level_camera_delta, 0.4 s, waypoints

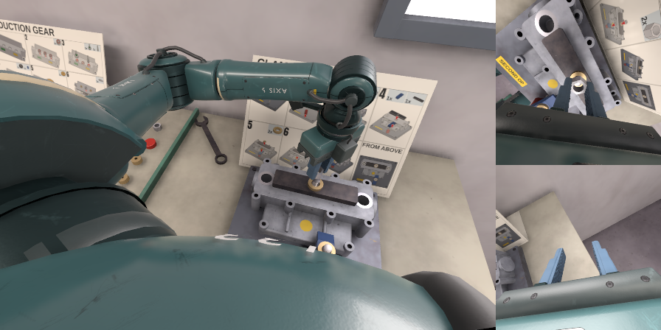R 494 366 75, 38 71 60, 84 1 -54, 47. L 149 411 309, -1 100 1, 85 0 52, 23. Base. Head 38 52. Camera 1419, 0 79 62, 100 0 0

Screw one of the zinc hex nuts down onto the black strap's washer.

R500500500 L503511494499500500477 B500500500
